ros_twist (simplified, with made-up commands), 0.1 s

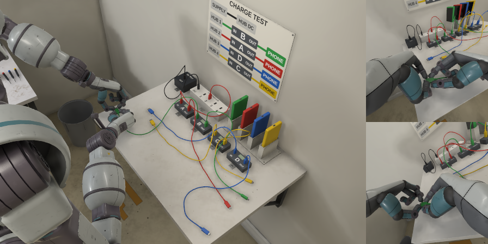R 465 300 844, 20 89 -41, 97 -25 -7, 1, tips 21 42 153, 25 72 155, 9 54 81. L 473 329 840, -4 -33 -94, -99 13 0, 2, tips 24 -42 133, 27 -72 135, 9 -56 79. Base. Camera 73 -696 1882, 41 55 -73, 80 -60 0

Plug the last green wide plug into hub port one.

right_twist: {linear: {x: 0.000, y: 0.000, z: 0.000}, angular: {x: 0.00, y: 0.00, z: 0.00}}
right_gripper: {position: 0.000}
right_thumb: {thumb_x: 0.000, thumb_y: 0.000, thumb_z: 0.000}
right_index: {index_x: 0.000, index_y: 0.000, index_z: 0.000}
right_middle: {middle_x: 0.000, middle_y: 0.000, middle_z: 0.000}
left_twist: {linear: {x: 0.000, y: 0.000, z: 0.000}, angular: {x: 0.00, y: 0.00, z: 0.00}}
left_gripper: {position: 0.000}
left_thumb: {thumb_x: 0.000, thumb_y: 0.000, thumb_z: 0.000}
left_index: {index_x: 0.000, index_y: 0.000, index_z: 0.000}
left_middle: {middle_x: 0.000, middle_y: 0.000, middle_z: 0.000}
cmd_vel: {linear: {x: 0.000, y: 0.000}, angular: {z: 0.00}}
